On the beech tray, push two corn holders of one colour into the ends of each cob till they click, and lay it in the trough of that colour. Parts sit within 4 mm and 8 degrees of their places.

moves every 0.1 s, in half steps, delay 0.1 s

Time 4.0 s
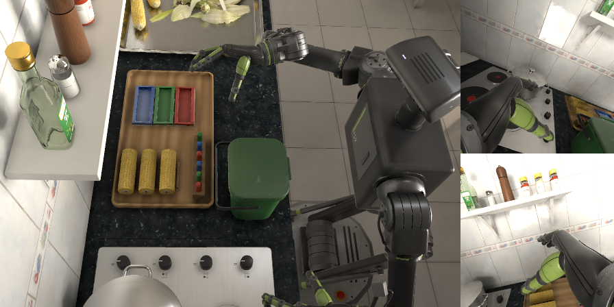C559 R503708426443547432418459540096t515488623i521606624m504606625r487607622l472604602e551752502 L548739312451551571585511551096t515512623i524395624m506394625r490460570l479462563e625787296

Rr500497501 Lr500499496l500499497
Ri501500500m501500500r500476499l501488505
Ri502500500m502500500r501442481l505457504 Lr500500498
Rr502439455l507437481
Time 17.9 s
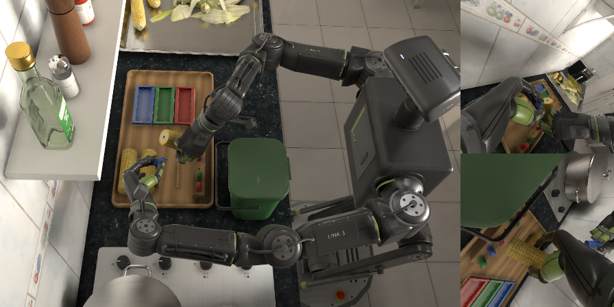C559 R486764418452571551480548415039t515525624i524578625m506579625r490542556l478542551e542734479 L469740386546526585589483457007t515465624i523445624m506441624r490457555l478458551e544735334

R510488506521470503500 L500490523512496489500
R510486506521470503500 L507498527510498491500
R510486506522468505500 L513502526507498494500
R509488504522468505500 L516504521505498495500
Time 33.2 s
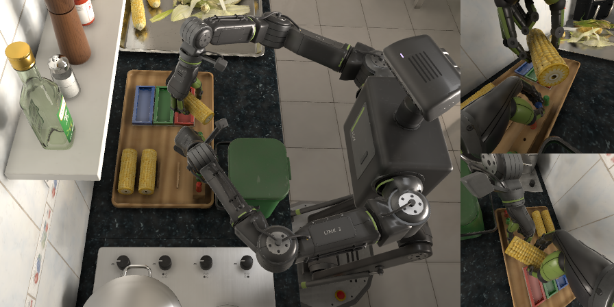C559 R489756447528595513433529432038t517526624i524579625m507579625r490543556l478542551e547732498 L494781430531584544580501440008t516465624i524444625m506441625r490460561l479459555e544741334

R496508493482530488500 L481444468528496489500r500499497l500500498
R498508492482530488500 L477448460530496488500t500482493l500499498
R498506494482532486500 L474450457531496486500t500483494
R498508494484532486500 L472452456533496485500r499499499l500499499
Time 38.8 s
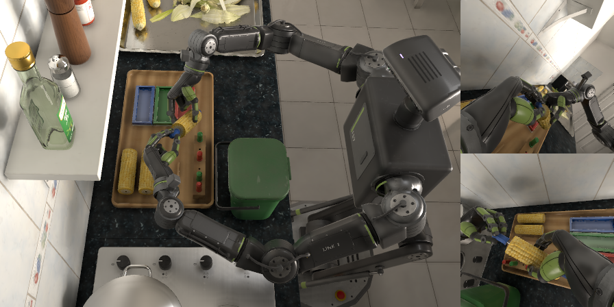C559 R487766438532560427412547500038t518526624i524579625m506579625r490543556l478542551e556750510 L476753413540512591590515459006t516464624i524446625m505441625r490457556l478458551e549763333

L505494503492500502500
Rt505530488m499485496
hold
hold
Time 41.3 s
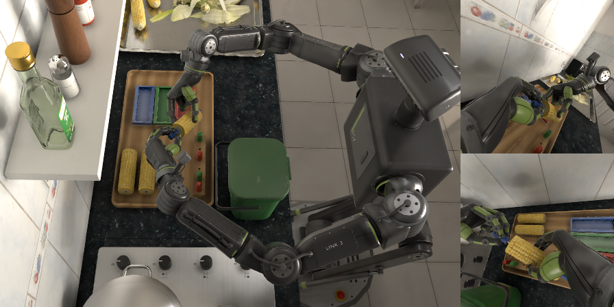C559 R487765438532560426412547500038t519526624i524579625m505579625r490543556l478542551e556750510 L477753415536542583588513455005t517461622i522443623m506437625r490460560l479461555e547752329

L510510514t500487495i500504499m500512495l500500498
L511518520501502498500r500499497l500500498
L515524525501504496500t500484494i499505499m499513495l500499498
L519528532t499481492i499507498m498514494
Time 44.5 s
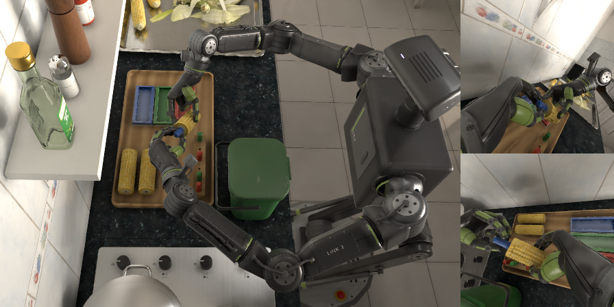C559 R487765438532560426412547500038t513526624i524579625m506580625r490543556l478542551e556750510 L479755416531539587590516460015t515469624i524439626m506438625r490460566l478461559e549756327

Li500506500m500505500
Lt500500499i500501500m500505500
Lm500505500
Lm500505500
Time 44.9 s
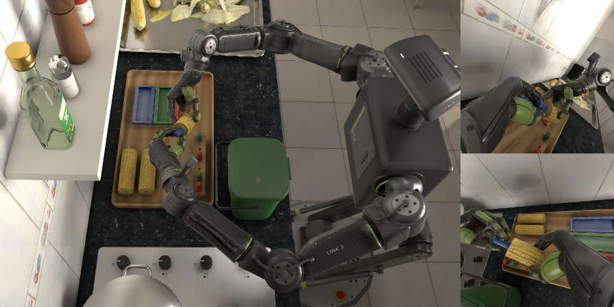C559 R487765438532560426412547500038t513526624i523579625m505580625r490543556l478542551e556750510 L478755416531539587590516460011t515469625i524441626m506444625r490460566l478461559e549756327

Rt505530489 Lt500499500m500505500
Lt501490498i499507498m500503498r500500499
Lt502480494i498512496m500506495r500500497l501500497
Lt502481494i498511496
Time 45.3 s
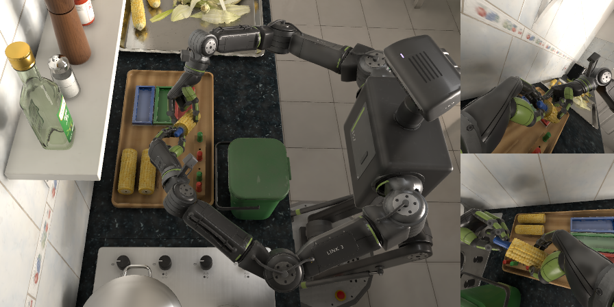C559 R487765438532560426412547500038t514526624i523579625m505580625r490543556l478542551e556750510 L478755416531539586590516460007t515467624i524442626m506448625r490460566l478461559e549756327

Lt502481493i497513495m499506496r500500497
L504498501m499505498r500500497l501500498
L505502503500502500500t502481493i497514495l501500498
Rt506530489 L506510509499504498500i497515494m500501500r500500497l500500498
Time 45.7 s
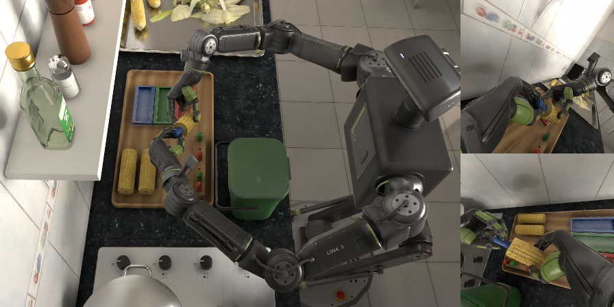C559 R487766438532560426412547500038t514526624i523579625m505580625r490543556l478542551e556750510 L479755416531539586590516460003t514465623i524441626m505452622r490460562l479461556e549756327

L510516516501504498500t503480493i497517494r500500497l500500498
L512516522t504478491i496519493m500501500l500500498
L514516523t505476490i496520492m500502500r500499497l500499498
L514514521t506475489i495521491m500503499
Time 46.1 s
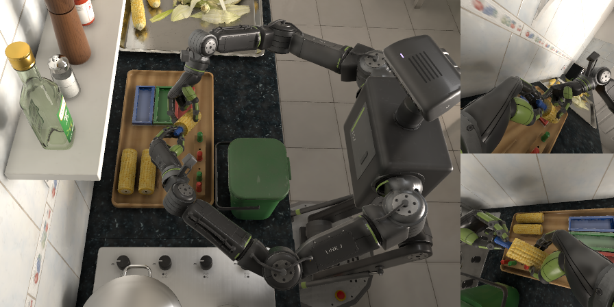C559 R487767439532560427412548501038t513526624i523579625m505580625r490543556l478542551e556750511 L479756418532538587590516459001t513463623i524441626m505453622r490460559l479461553e549758328

L513516519l500499499
Lr500499499l500499499
Rt506529490 L512512513i501524490m501500500
L510504508
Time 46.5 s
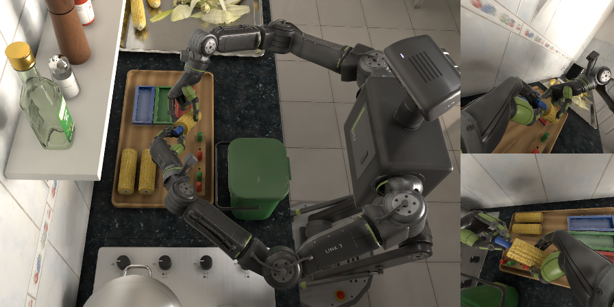C559 R487767439532560427412548501038t512526624i522579625m504580625r490543556l478542551e556750511 L479757419532538587590516459001t514463623i517439626m505454621r490459557l478459552e549758329

L508496500498500501500t504476490i503525490m500499501r499499499l500499499
L504488491496498501500e498486492
L500486484e498482492
L501488487t502477490i501524490m500506496r500499500
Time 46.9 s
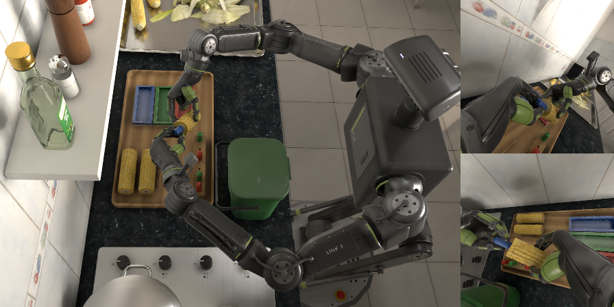C559 R486766438532560427412548500038t512526624i523579625m505580625r490543556l478542551e556750511 L479756417532539586590516460001t515463623i519439627m505453622r490458556l478458551e549757327

Lt502479492i500522491m500505497
Lt501486495i502520493m500502499
Lt501484494i503520492
L501496498501500502500t501488496i500516494
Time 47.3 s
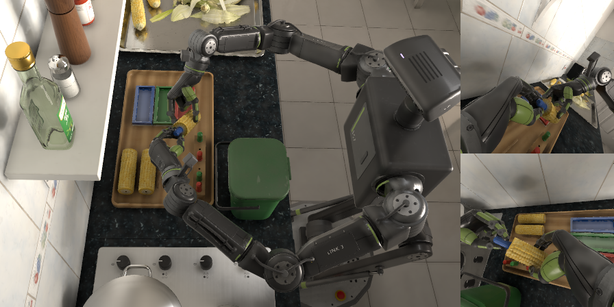C559 R486765437532560426412547500038t514525624i524578625m506580625r490543556l478542551e556750510 L479755416532540586590516460001t513463623i522440627m506454622r490457556l478458550e549755326

Lt501495498i498505498m500501499
L504498499t501501500i496498500m500500499
Lt501503500i497496500m500497500
Lt501505500i497495500m500495500
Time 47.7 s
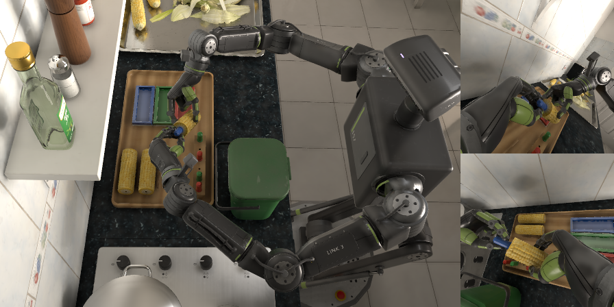C559 R487765438532560426412547500038t514525624i524578625m506580625r490543556l478542551e556750510 L479755416531540586590516460003t513465623i522439627m506454621r490457556l478458550e549756327

Lt502511501i499491499m500488501r500500503l500501501
Li501494499m500487502r500501504l501502505
Lt501505501i502498499m500485503r500502507l500502504
Lm500490503l501502506
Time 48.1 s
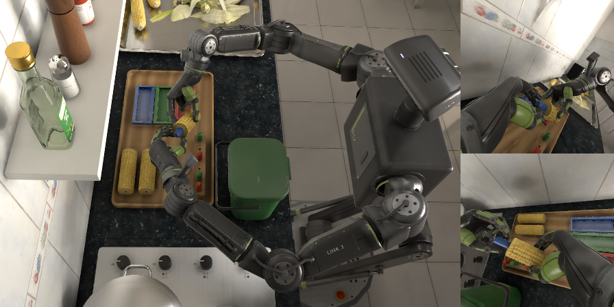C559 R487766438532560426412547500038t514525624i523579625m505579625r490543556l478542551e556750510 L479755416531540586590516460023t515474624i521431626m506441623r490458559l478460553e549756326

L500492492i502502500r500500503
Rt503530489 L496484478i502501500m500497501r500500502l501501504
R493500506505500503500 L495482464496500501500r500500502
R480506520511498510500 L499486455492502502500r500501502
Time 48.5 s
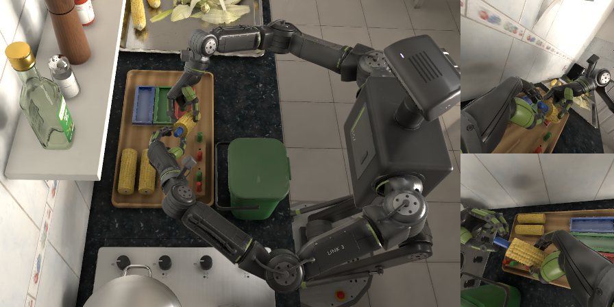C559 R486766438532560427412547500038t514526624i523578625m505580625r490543556l478542551e556750510 L478753413531540586590516460026t515474624i523433626m506433625r490459564l479461558e549755326

R465512534519496516500 L506494451486504504500
R453518543525496518500 L512502451481506505500r500501501
R449522549528496522500 L522518459477506506500
R446524553529494523500 L534532464474506505500
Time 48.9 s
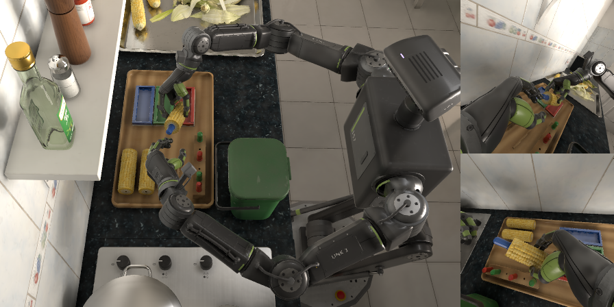C559 R477770446527573437407537504038t513526624i523578625m505580625r490543556l478542551e554748509 L479754403533550580588514455026t515474624i524433626m506433625r490460566l479461559e550751321

R446524555529494523500 L542542470474508505500
R446524553531494523500 L543546474475508507500e517490469
R445526552531496525500 L542548479475508507500
R443526552529496525500 L540542479477508506500
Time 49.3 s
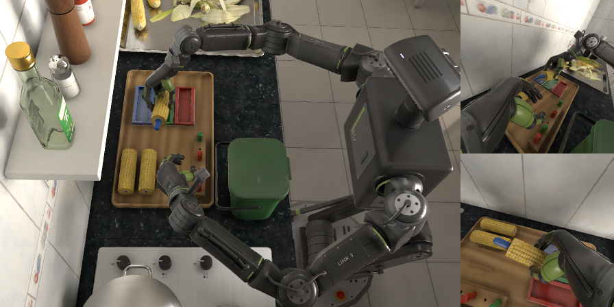C559 R465777458516589456402520505038t513526624i523578625m505580625r490543556l478542551e552746505 L487764396534566567586508449026t515474624i524433626m506433625r490460566l479461559e554750314

R447526551529494523500 L537538482479506506500
R449524550528494522500 L533534483481506505500
R457520542524496521500 L529528484482504503500
R467516533519498518500 L525524485484504502500
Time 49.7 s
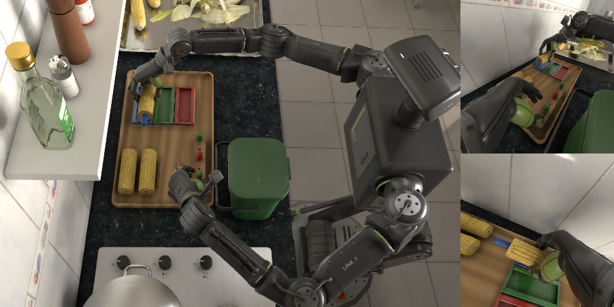C559 R452783470502597476400503503038t513526624i523578625m505580625r490543556l478542551e550746501 L494773392534576555583503444026t515474624i524433626m506433625r490460566l479461559e558748308

R481510522513498511500 L518514489490504503500
R494502508
R500496500 L504500499
hold
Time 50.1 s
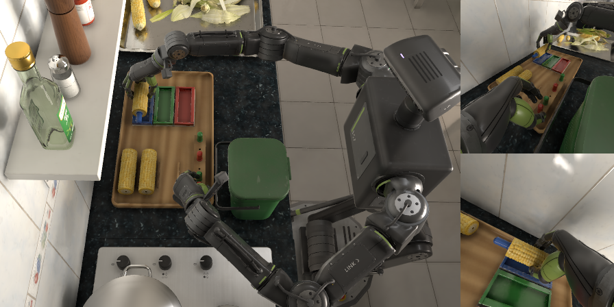C559 R448786474496599483400496502038t513526624i523578625m505580625r490543556l478542551e549746499 L497776390534580550582500443026t515474624i524433626m506433625r490460566l479461559e559748306

hold
R505508505 L499508511
R505528511498502501500 L495526528
R504540514496502499500 L494540531
R503540510 L496546518t500499500i500502500m500501500
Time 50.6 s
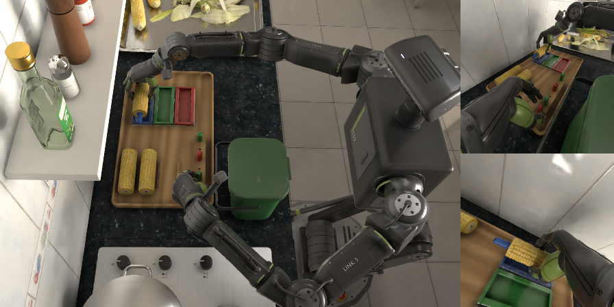C559 R448787475496599483400496502038t513526624i523578625m505580625r490543556l478542551e549748499 L496777392535580550582500443026t515474624i524433626m506433625r490460566l479461559e558749308

R505532503 L500538506t500495500i500506500m500505500
R506520498t503528490i499484497m500485496 L502530499
R505510497500500500500t501514496i500492499m500493498 L504516499t500495500i500506500m500505500
Rt500499500i500501500m500501500 Lt500496500i500506500m500505500
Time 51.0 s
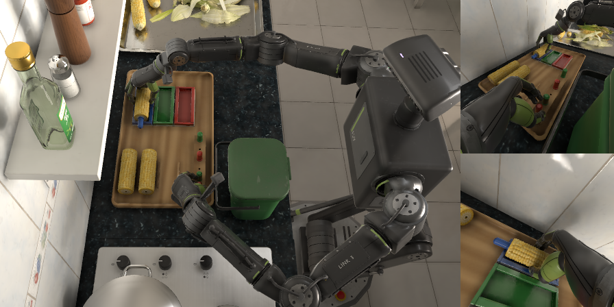C559 R448796476496598481400496503038t513525624i523578625m505579625r490543556l478542551e550751499 L495787395535580549582500443019t515471624i524437626m506436625r490460566l479461559e558754311

Rt500498500i500503500m500502500 Lt500496500i500506500m500505500
Rt500496500i500504500m500504500 Lt500496500i500506500m500505500
R504502499t500496500i500504500m500504500 Lt500501500i500507500m500500499
Ri500502500 Lt501494498i499504498m500503498
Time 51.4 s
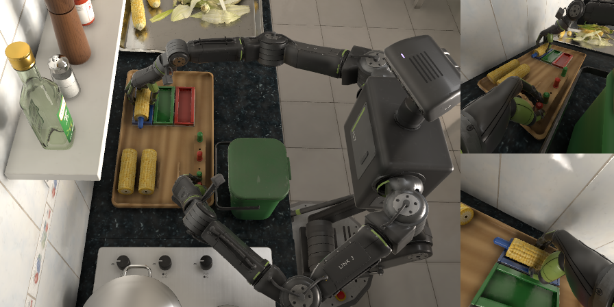C559 R448797476496598481400497503044t513523624i524581625m506582625r490543556l478542551e549751498 L495788395535580550582500443011t515468625i524443626m506441626r490460566l479461559e558754311

R504486499i500498500 Lt502483494i498507496m500507496r500499498l500499498
R504468499t500495500m500498500 Lt503475491i497509495m500511496r500500497l501500497
R506448490t501493500m500496500r500500503l500500503e497470505 L502490499t502481494i498507497m500508497
R509436473499500502500r500498506l501498505e498470507 L504478499m499509496r500500497l501499497e496486499
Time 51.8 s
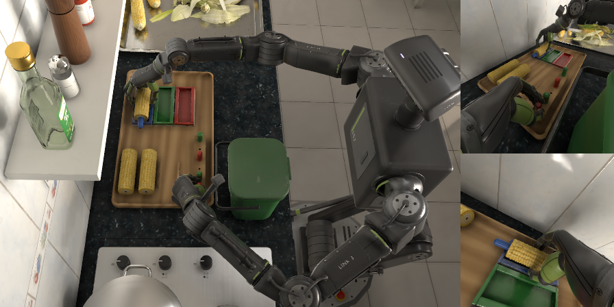C559 R448794476496598481400497503048t513519624i524581625m506585625r490543556l478542551e549750499 L495788395535580549582500443008t515466624i524445625m506441625r490459564l479461558e558754311

R514444445499498504500t502496501m501497500r500499504l500499503 L503468497i498508497r500500497l501500497
R523464413500498506500r500498506l501498505 L503466495
R525484396500498506500 L501464489504498499500r500500497l500500498
R525496390500496506500r500498504 L499462482507498496500
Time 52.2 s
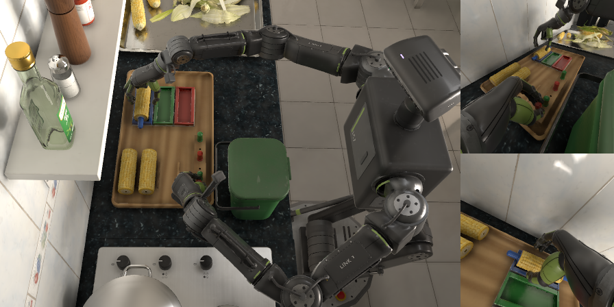C559 R450784468494598481400495502052t514513624i524581626m506581625r490542561l478540555e549747500 L495784395534580550582500443007t515466624i523445625m506441625r490460561l480461555e557751310

R525500388500496506500r500500502l500500502 L499462471509500496500
R525502390498496507500r500500501e487506466 L497464466511500495500t501484495i499508497r500499498l500499498
R526502392498496507500 L497472457511498495500
R526500394498498507500 L498478451511498493500
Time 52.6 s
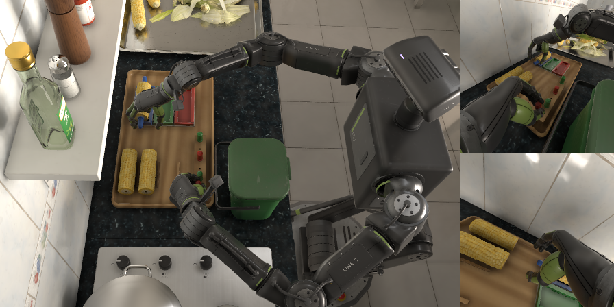C559 R455784441489597480401489500052t515513625i524581626m506580625r490540566l479539559e547749495 L495775390536575555583502444007t515466624i523445625m505441625r490460559l479460553e559750307

R524500401500498506500 L498484451511498493500m500510496r499499499l500499499
R521500414499498504500 L499486457511498495500
R517500429499498504500 L498486461509500496500
R514498445499498504500 L499486465509500496500t500484494r500499499l500499500
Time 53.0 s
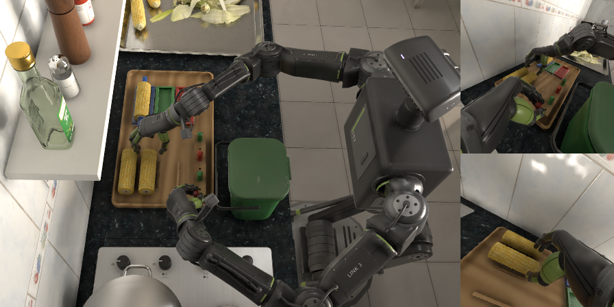C559 R459784420485597479401485498052t515513625i524581626m506580625r490540566l479539559e545750486 L494772379538569561584503445007t515466624i524445625m506441625r490459557l478459551e562751304

R510496466 L500490477
R507496488 L502494491
L502496501500500500500
L501496504
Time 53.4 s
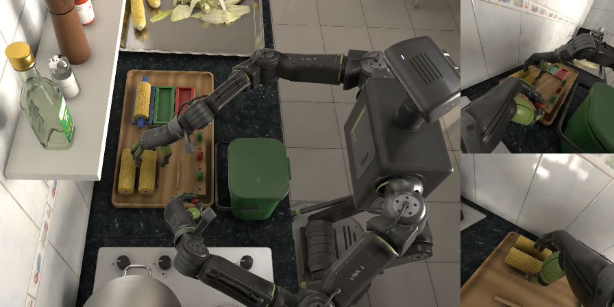C559 R461784411484596479401483497052t515513625i524581626m506580625r490540566l479539559e544751481 L494770374539566564584503445007t515465624i524445625m506441625r490458556l478458551e564752303

hold
hold
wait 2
R501498504 L503498505
hold
